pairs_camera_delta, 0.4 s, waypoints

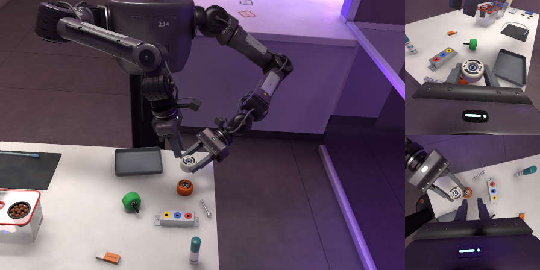R -68 43 1059, 22 80 56, -11 59 -80, 23. L -43 89 1164, -79 59 -16, -55 -57 62, 51. Camera 901, 9 -77 -63

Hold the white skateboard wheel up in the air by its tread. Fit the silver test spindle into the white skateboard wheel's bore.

R: position x=-39 y=-7 z=+63 rotation rx=-6.6 ry=+20.3 rz=-10.2 grip=+57 | L: position x=+21 y=+6 z=+70 rotation rx=+0.3 ry=-1.9 rz=-1.6 grip=-10
